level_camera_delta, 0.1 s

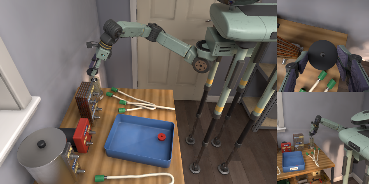R -244 570 844, -50 86 -9, -19 0 98, 57. Base. Camera 774, 0 66 76, 100 1 0

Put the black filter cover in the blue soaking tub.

R509500500500500500493 B500500500
